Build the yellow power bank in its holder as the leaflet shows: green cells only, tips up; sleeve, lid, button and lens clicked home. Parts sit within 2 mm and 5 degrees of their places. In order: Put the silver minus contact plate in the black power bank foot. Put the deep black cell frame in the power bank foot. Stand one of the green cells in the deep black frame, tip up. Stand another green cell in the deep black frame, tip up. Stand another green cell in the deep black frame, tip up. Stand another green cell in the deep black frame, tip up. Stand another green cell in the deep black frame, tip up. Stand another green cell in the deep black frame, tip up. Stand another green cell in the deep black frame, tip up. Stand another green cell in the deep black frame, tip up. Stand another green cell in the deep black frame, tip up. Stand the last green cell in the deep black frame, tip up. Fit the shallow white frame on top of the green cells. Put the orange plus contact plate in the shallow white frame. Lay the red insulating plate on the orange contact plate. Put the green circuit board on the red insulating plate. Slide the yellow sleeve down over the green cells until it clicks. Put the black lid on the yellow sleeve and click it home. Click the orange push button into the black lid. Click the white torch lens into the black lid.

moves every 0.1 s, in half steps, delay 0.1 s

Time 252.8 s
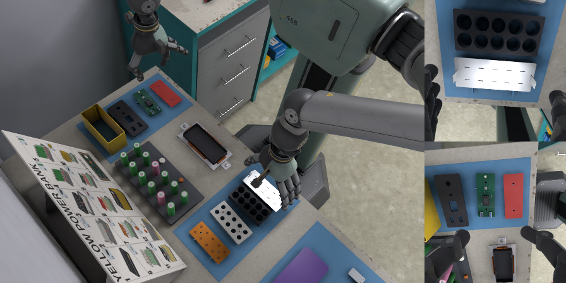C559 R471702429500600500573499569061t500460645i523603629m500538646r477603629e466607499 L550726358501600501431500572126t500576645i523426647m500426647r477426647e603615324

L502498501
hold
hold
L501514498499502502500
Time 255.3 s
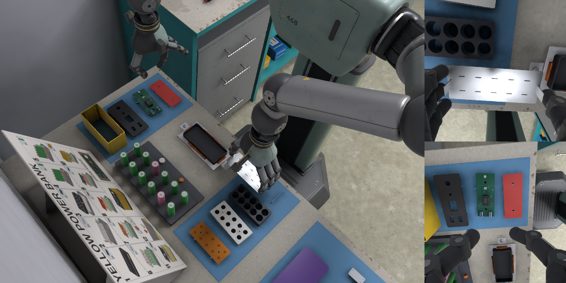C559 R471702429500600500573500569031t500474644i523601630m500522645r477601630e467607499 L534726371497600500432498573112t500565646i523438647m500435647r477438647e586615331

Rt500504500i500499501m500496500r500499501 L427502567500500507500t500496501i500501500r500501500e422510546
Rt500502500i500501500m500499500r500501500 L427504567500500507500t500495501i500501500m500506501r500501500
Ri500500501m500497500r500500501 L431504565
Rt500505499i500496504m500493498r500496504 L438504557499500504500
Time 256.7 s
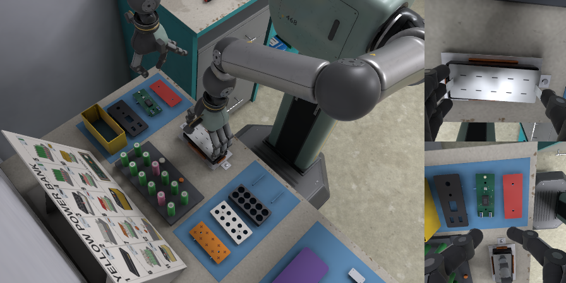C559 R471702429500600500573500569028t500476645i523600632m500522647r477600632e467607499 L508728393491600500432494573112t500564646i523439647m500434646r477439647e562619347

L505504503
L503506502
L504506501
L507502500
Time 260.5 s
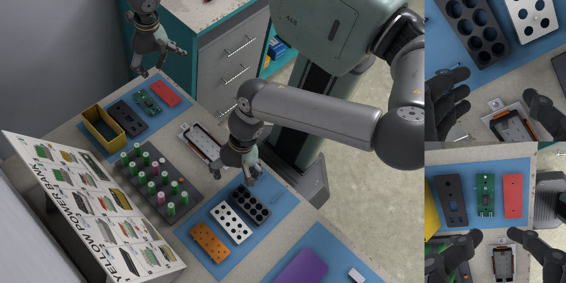C559 R471702429500600500573500569028t500476645i523599632m500522647r477599632e467607499 L528728362500600500403500477063t500542645i523463647m500462646r477463647e586624327

L524502463500464500500
L527504463500464500500m500499500
L526504464500464500500
L525502466500466500500
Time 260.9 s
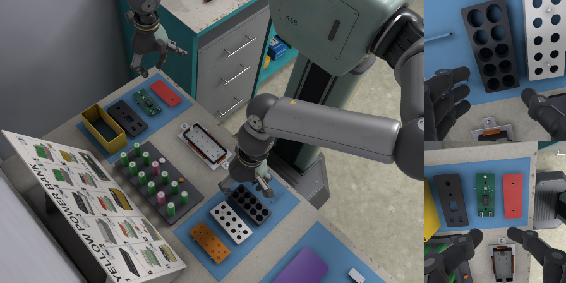C559 R471702429500600500573500569028t500476645i523599632m500522647r477599632e467607499 L533729355500600500411500454061t500541645i523462647m500462646r477462647e592625324

L524502468500470500500
L518500476500476500500
L514500483500482500500
hold
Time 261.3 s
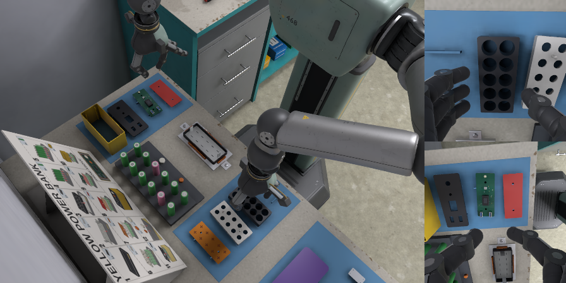C559 R471702429500600500573500569028t500476645i523599632m500522647r477599632e467607499 L538730347500600501425501434061t500541645i523462647m500462646r477462647e600627320

hold
L500498500
hold
L502500501t500498500i500501500m500501500r500501500
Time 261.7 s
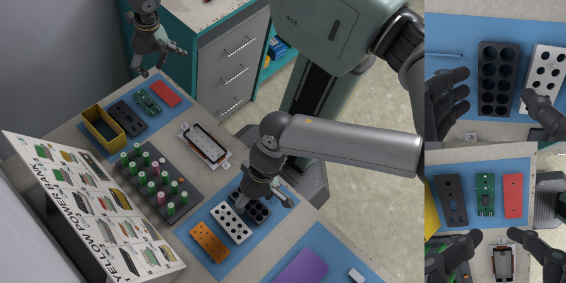C559 R471702429500600500573500569028t500476645i523599632m500522647r477599632e467607499 L538730346501600501427501432061t500541645i523462647m500462646r477462647e600627320

L502512501t500497500
L502522501500498500500t500494500i500503500m500503500r500503500
L502526501t500499500i500501500m500501500r500501500
L503524499
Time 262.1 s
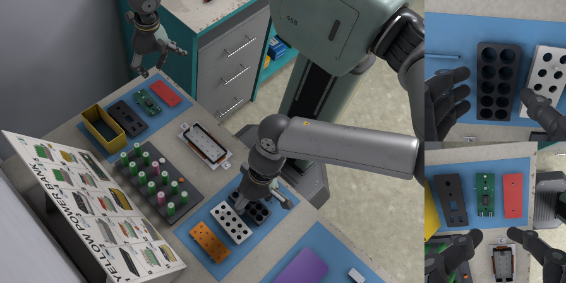C559 R471702429500600500573500569028t500476645i523599632m500522647r477599632e467607499 L538732346501600501427501432058t500538645i523463647m500463646r477463647e599629320

L503514499
L502504501
hold
Lt500499500i500502500m500502500r500502500
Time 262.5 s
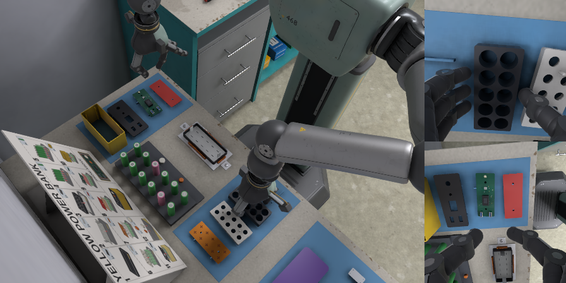C559 R471702429500600500573500569028t500476645i523599632m500522647r477599632e467607499 L538736346501600501427501431056t500537645i523463647m500463646r477463647e599631320

Lt500495500i500505500m500505500r500505500
Lt500492500i500509500m500508500r500509500
Lt500489500i500511500m500511500r500511500
Lt500499500i500500499m500499500r500500499
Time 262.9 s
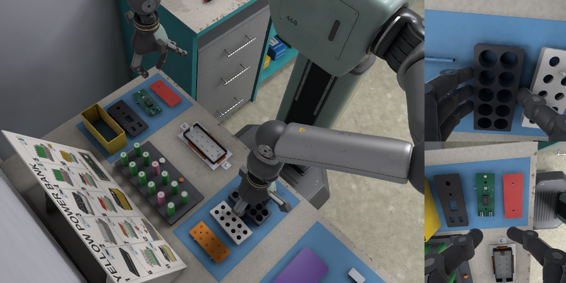C559 R471702429500600500573500569028t500476645i523599632m500522647r477599632e467607499 L538736346501600501427501431047t500533645i523469647m500468646r477469647e599631320

Lt500497499i500500499m500499500r500500499
Lt500493498i500501499m500501499r500501499
Lt500492498i500503499m500503499r500503499
L502496501t500491498i500506499m500505499r500506499
L502484501e497484505
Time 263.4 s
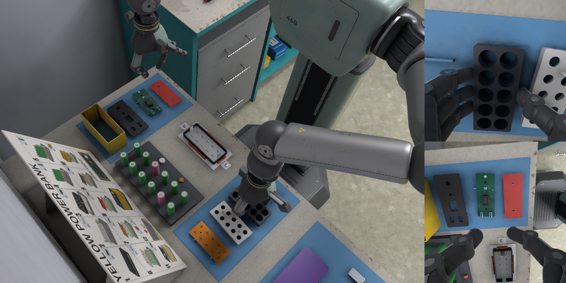C559 R471702429500600500573500569028t500476645i523599632m500522647r477599632e467607499 L538736346501600501427501431046t500532645i523468646m500468646r477468646e599631320

L498472506e496478507
L489470524499500502500
L478474541
L463474560499500504500
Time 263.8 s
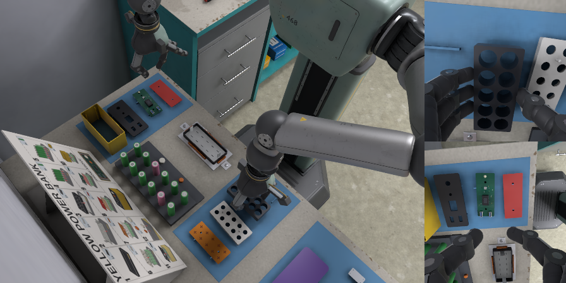C559 R471702429500600500573500569028t500476645i523599632m500522647r477599632e467607499 L536731350500600500427500431046t500532645i523469646m500469646r477469646e598628321

L452470576
L448476586499500504500
L446484589499500504500
L446492589499500504500e423496548
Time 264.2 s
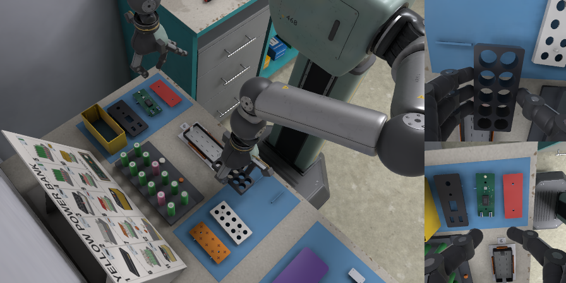C559 R471702429500600500573500569028t500476645i523599632m500522647r477599632e467607499 L525726366497600500427498431046t500532645i523469646m500469646r477469646e585626326

L446498589501500506500e425498551
L451500582501500506500
L457502577501500506500
L464504562499502504500
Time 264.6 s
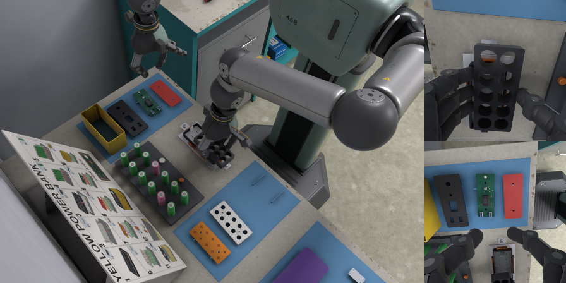C559 R470702429500600500573500569028t500476645i523599632m500522647r477599632e467607499 L513726385494600500427496431046t500532645i523469646m500469646r477469646e569625337

L477504542
L490500522501500503500
hold
hold
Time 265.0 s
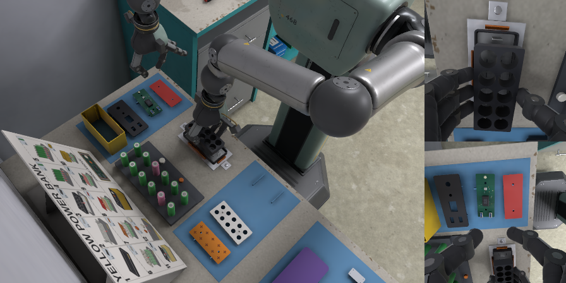C559 R470702429500600500573500569028t500476645i523599632m500522647r477599632e467607499 L508727393493600499427494432046t500532645i523469646m500469646r477469646e561627344

hold
hold
hold
L503504499
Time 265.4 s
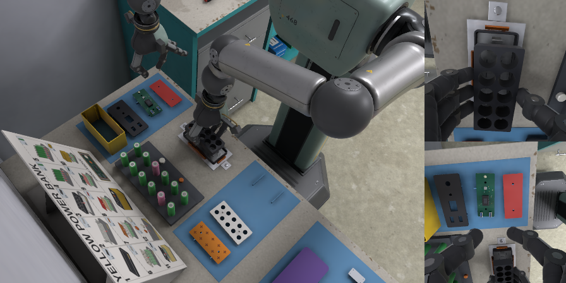C559 R471702429500600500573500569028t500476645i523599632m500522647r477599632e467607499 L508727393492600500427494432046t500532645i523469646m500469646r477469646e561627344

L503508499
L503508499
L504506498
L505504496
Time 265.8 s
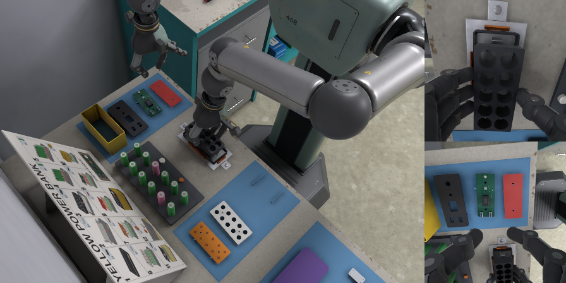C559 R471702429500600500573500569028t500476645i523599632m500522647r477599632e467607499 L508729393492600500427494432046t500532645i523469646m500469646r477469646e561628344

L508502496
L506504494
L502508497
L500510500495498497500
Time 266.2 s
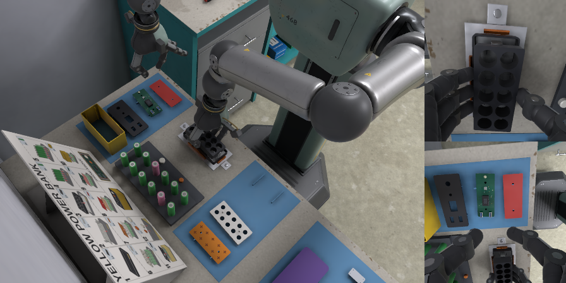C559 R471702429500600500573500569028t500476645i523599632m500522647r477599632e467607499 L509730392492600500427494432046t500532645i523469646m500469646r477469646e562629343

L499510504491498492500
L501506506
L504504505
L506502499502500497500
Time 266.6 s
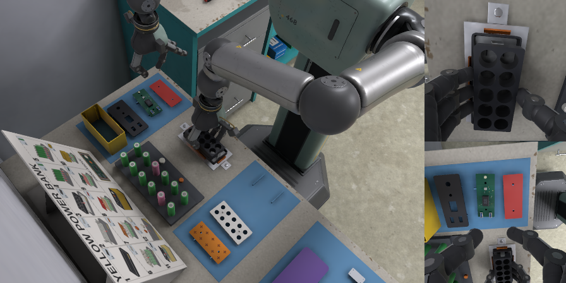C559 R470702429500600500573500569028t500476645i523599632m500522647r477599632e466607499 L508732393496600496428494431046t500532645i523469646m500469646r477469646e558630347

L504502498506502494500
L501500498506500494500
L501502498506500494500
hold
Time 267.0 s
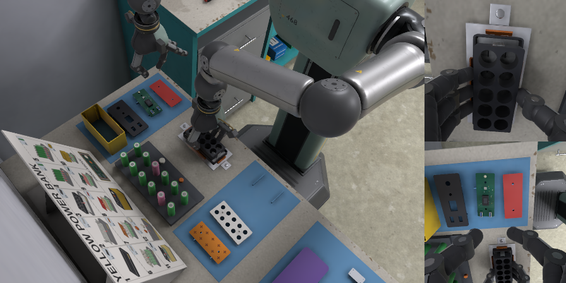C559 R471702429500600500573500569028t500476645i523599632m500522647r477599632e467607499 L508732392500600500427500431046t500532644i523469646m500469646r477469646e558631346

hold
hold
L502490501499500504500
L503480502500500512500
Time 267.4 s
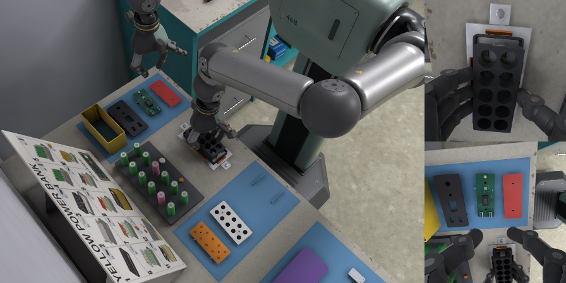C559 R471702429500600500573500569028t500476645i523599632m500522647r477599632e466607499 L508732392499600500427499431046t500532644i523469646m500469646r477469646e559630346

L502476504500500512500
L503480502499500509500
L502488501
hold
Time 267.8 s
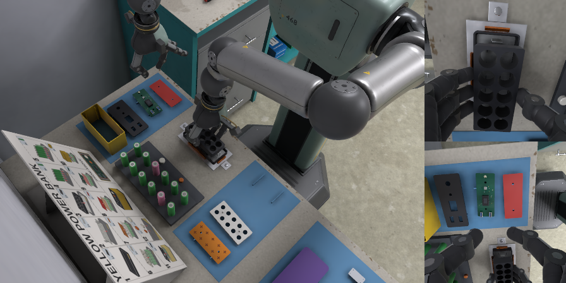C559 R471702429500600500573500569028t500476645i523599632m500522647r477599632e467607499 L508728393493600499427494432046t500532644i523469646m500469646r477469646e561628344

hold
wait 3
L504498501
hold
hold
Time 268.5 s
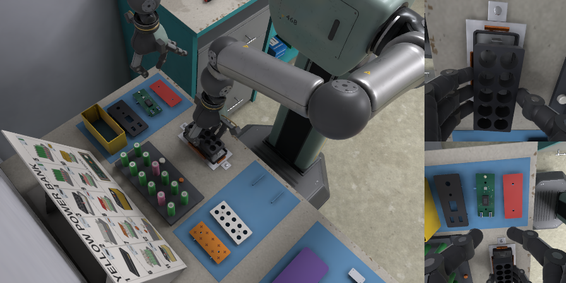C559 R471702429500600500573500569028t500476645i523599632m500522647r477599632e467607499 L508728393493600499427494432046t500532644i523469646m500469646r477469646e561628344

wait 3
L504502498
L504504498
L507504497
L508504496
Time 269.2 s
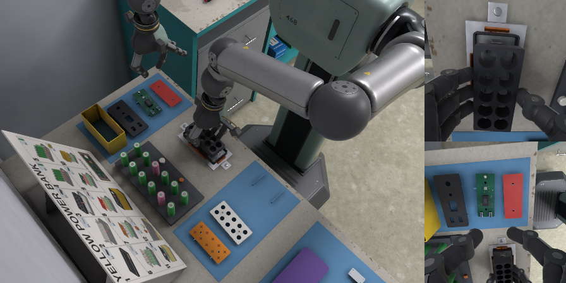C559 R471702429500600500573500569028t500476645i523599632m500522647r477599632e467607499 L508729393493600499427494432046t500532644i523469646m500469646r477469646e561629344

L505504496
L502506497
L500510500497500498500
L499512504493500493500
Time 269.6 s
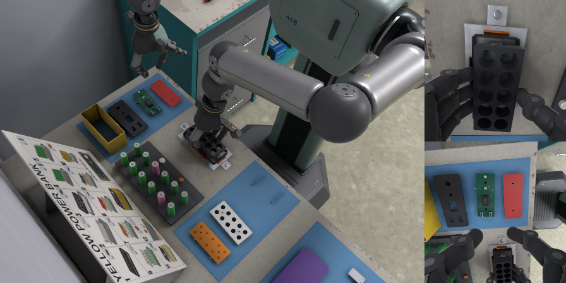C559 R471702429500600500573500569028t500476645i523599632m500522647r477599632e467607499 L509730392493600499427494432046t500532644i523469646m500469646r477469646e561629343

L501508506
L503502502
L504500501502500497500
L504502498504500493500
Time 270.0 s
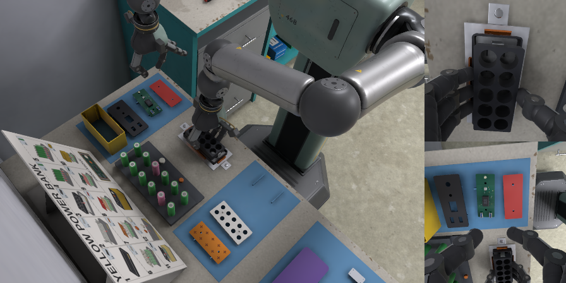C559 R470702429500600500573500569028t500476645i523599632m500522647r477599632e466607499 L509732393497600496427495432046t500532644i523469646m500469646r477469646e558630346

L501502498506500494500
L500500500506500494500
Le498498503
hold
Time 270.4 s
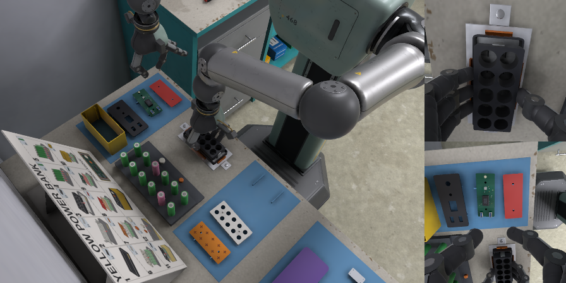C559 R470702429500600500573500569028t500476645i523599632m500522647r477599632e466607499 L508733392501600501427502432046t500532644i523469646m500469646r477469646e558631346

hold
L504502498t500494499i500504500m500503500r500503500
Lt500498500i500501500m500501500r500501500
L503502499t500501500i500499500m500499500r500499500
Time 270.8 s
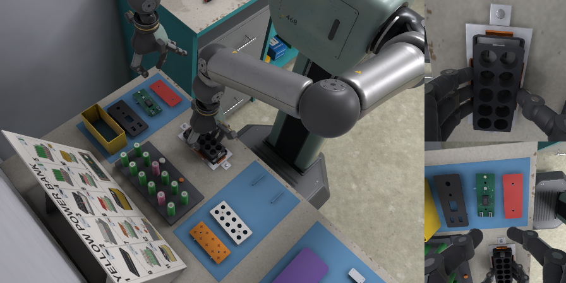C559 R471702429500600500573500569028t500476645i523599632m500522647r477599632e467607499 L509733392501600501427501432047t500533645i523468647m500468647r477468647e558631346

hold
Lt500501500i500499500m500499500r500499500
L503496499t500501500i500499500m500499500r500499500
L503480499t500503500i500497500m500497500r500497500
L505462496500502500500t500501500i500498500m500498500r500498500
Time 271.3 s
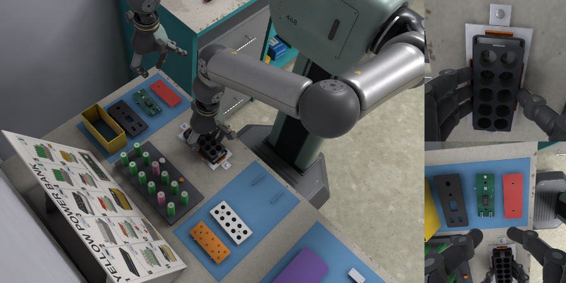C559 R471702429500600500573500569028t500476645i523599632m500522647r477599632e466607499 L509733392501600501427501432050t500534645i523467646m500467646r477467646e558630346

L516458479500512500500t500505500i500495500m500495500r500495500
R505498496 L528466461500526500500t500508500i500493500m500493500r500493500
R510502481500506500500 L536474449500532500500t500511500i500490500m500490500r500490500
R515506459500512500500 L539478444500536500500t500512500i500489500m500489500r500489500
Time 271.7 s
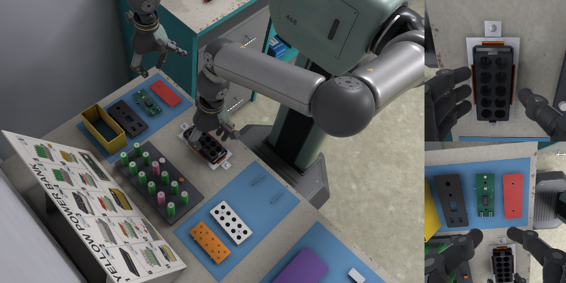C559 R471702428500600500573500568028t500476645i523599632m500522647r477599632e466607497 L512725386501600500419501442061t500540645i523461647m500461647r477461646e566624341

R521510435502518501500 L538478442500536500500t500513500i500488500m500488500r500488500e551474466
R526512417502522501500 L538478442500536500500t500513500i500488500m500488500r500488500e554472469
R530514407500524500500 L540480443500536500500t500513500i500488500m500488500r500488500e553478470
R532514404500526500500 L539478444500538500500t500513500i500488500m500488500r500488500e555480471
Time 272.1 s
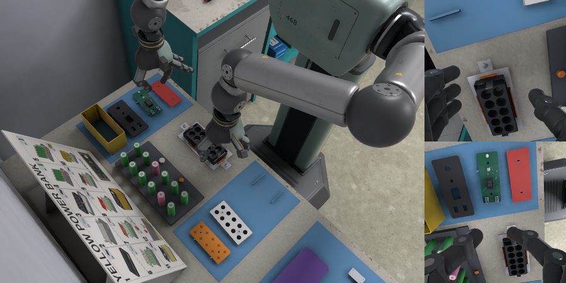C559 R474705416500600501581499559028t500476645i523599632m500522647r477599632e466606484 L519721375501600500407501463085t500552645i523449647m500449647r477449647e575620335

R533514402499528502500 L539480444500536500500t500513500i500488500m500488500r500488500e554482476
R532516401499528502500 L539480444500536500500i500489500m500489500r500489500
R530516400497528501500 L540478443500536500500t500508500i500493500m500493500r500493500
R531514403497526501500 L539478444500536500500
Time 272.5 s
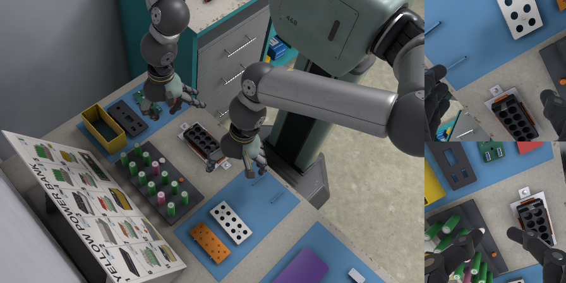C559 R482709391500600501593500538028t500476645i523599632m500522647r477599632e471609456 L529716361500600500400500494117t500567645i523432647m500432647r477432647e591615328

R529514404500526500500e538520405 L538480446500536500500
R531514403500526500500 L538478446498536499500
R532516401499528502500 L539478444498538499500
R529516404499528502500 L536480445500536500500
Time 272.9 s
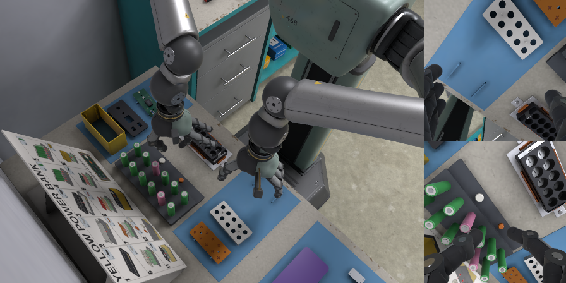C559 R488712369500600502598500518028t500476645i523599632m500522647r477599632e481615435 L537711348500600500402500522122t500571645i523431647m500430647r477431647e604612325

R526516409499526502500 L536480445500536500500e548488496
R524516420497522501500 L538478446500538500500
R516520446497516501500 L538478446498538499500
R509528472 L537478448498536499500
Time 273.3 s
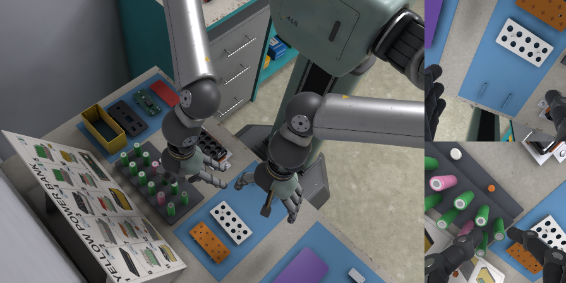C559 R494716351499600502600501501028t500476645i523599632m500522647r477599632e491621422 L544708337500600501411499545123t500571645i523431647m500431647r477431647e614610324

R501534491499502502500 L533478450500534500500
R500536500 L530480455500532500500
R501522503 L526486464499524497500
R499508504498500499500 L518490476498518499500
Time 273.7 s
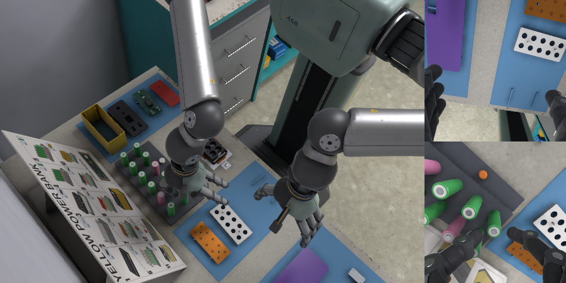C559 R495723347499600502600501497028t500476645i523599632m500522647r477599632e494627417 L552703325499600501426499567123t500571645i523431647m500431647r477431647e624610324

L508492488
hold
L501498503
R501498503 L501498503500500500500
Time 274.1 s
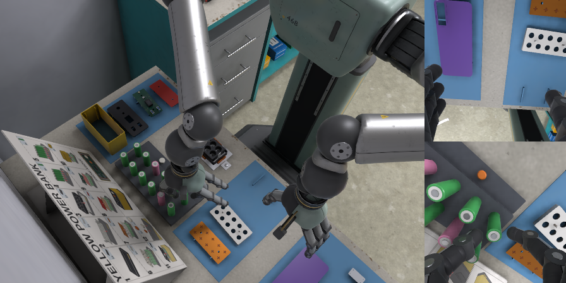C559 R495724347499600501600501497028t500476645i523599632m500522647r477599632e493628418 L554702321500600500432500573123t500571645i523431647m500431647r477431647e626610324

hold
hold
hold
R499498504 L498498506
R498498506
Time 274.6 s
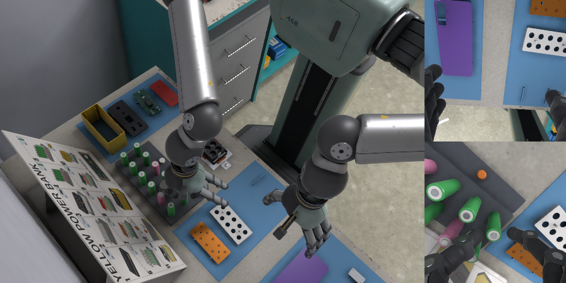C559 R495724347499600501600501497028t500476645i523599632m500522647r477599632e493628418 L554702321500600501432499573123t500571645i523431647m500431647r477431647e626610324

L498498506
hold
hold
hold
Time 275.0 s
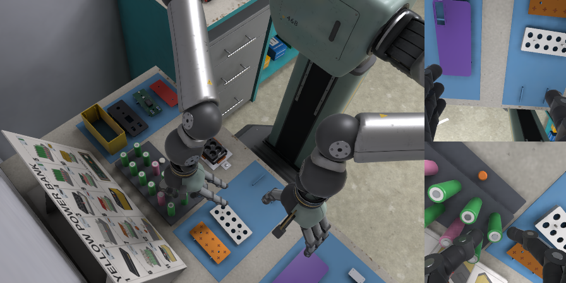C559 R495724347499600501600501497028t500476645i523599632m500522647r477599632e493628418 L554702322500600501432499573123t500571645i523431647m500431647r477431647e626610324

Rt500503500m500497500
Rt500505500m500495500
Rt500505500m500495500
Rt500505500m500495500
Rt500505500m500495500
Rt500505500m500495500
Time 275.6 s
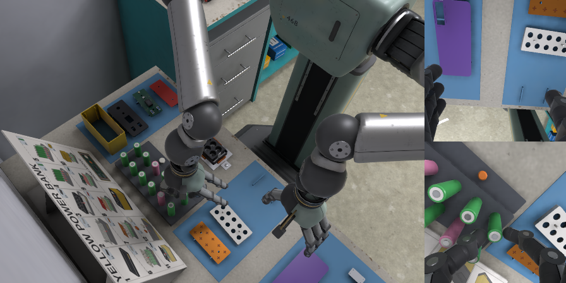C559 R495724347499600501600501497016t500482645i523599632m500516647r477599632e493628418 L554702322500600501432499573123t500571645i523431647m500431647r477431647e626610324

Rt500501499m500498499
Rt500505498i500502498m500492497r500502498
Rt500508496i500499501m500486493r500499501
Rt500511496i500495504m500483493r500495504
R501490503t500510496i500494505m500484493r500494505
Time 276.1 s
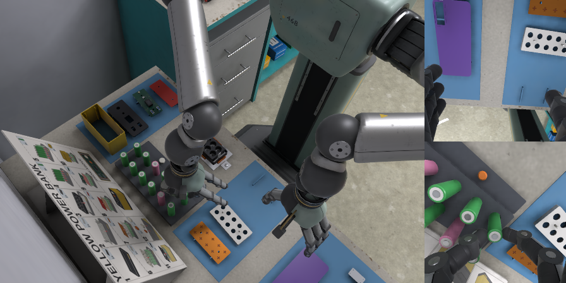C559 R495724347499600501600501497013t500483645i523598634m500514646r477598634e493628418 L554702322500600501432499573123t500571645i523431647m500431647r477431647e626610324

R501476503t500510496i500494505r500494505
R501464503i500495504r500495504 L501498503
R501460506
R504466512
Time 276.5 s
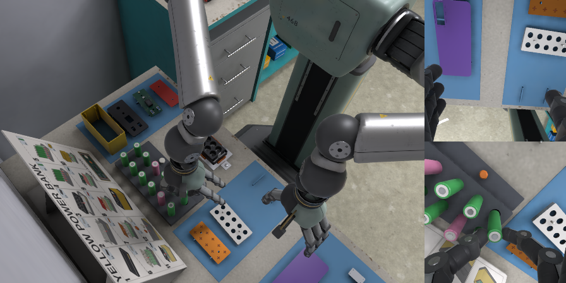C559 R495720347499600501600501497013t500483644i523592638m500514646r477592638e494625418 L554702322500600501432499573123t500571645i523431647m500431647r477431647e626610324

R513480528498496503500
R523494549496492507500e470474535
R534496572495486508500e460470550
R543496591492482509500i500500499r500500499e455472557 Le492494504
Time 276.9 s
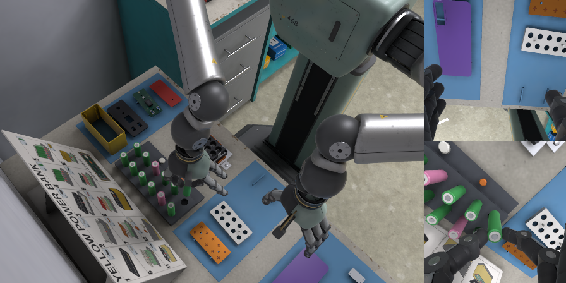C559 R498716354496600499600504502013t500483644i523589640m500514646r477589640e487618427 L554702322500600501432499573123t500571645i523431647m500431647r477431647e626610324

R550496598492482509500e460474557
R550498598493482510500e469480547
R549502592493484510500e480482537
R546504576495486508500
